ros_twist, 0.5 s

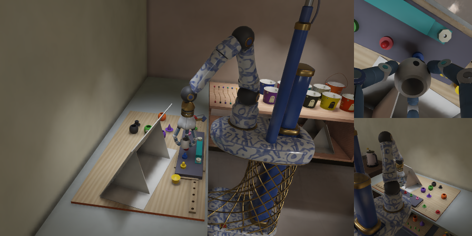R 354 209 120, -1 1 -100, 4 100 1, 48, tips 0 -32 146, 27 16 146, -28 16 146. Base. Camera 309 1219 787, 8 -88 -47, -99 -12 6

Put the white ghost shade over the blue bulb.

twist: {linear: {x: -0.004, y: 0.014, z: -0.025}, angular: {x: 0.00, y: 0.01, z: 0.09}}
gripper: {position: 0.033}
thumb: {thumb_x: 0.000, thumb_y: 0.000, thumb_z: 0.000}
index: {index_x: 0.000, index_y: 0.000, index_z: 0.000}
middle: {middle_x: 0.000, middle_y: 0.000, middle_z: 0.000}
cmd_vel: {linear: {x: 0.000, y: 0.000}, angular: {z: 0.000}}
